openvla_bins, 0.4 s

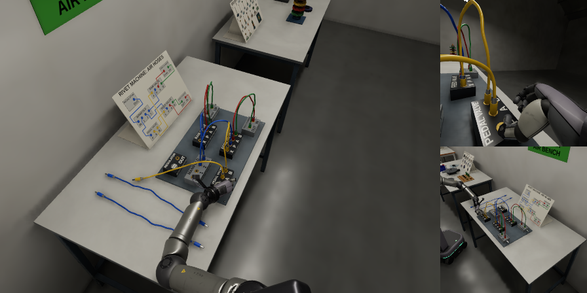R 19 146 1273, 2 -11 99, 97 -25 -5, 15, tips 15 20 90, 14 59 91, 5 37 62, -9 34 55. Base. Camera 1118, 4 -65 -76

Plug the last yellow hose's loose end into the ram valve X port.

126 106 103 122 126 124 49 128 128 128 128 128 128 128 128 128 128 128 128 128 128 128
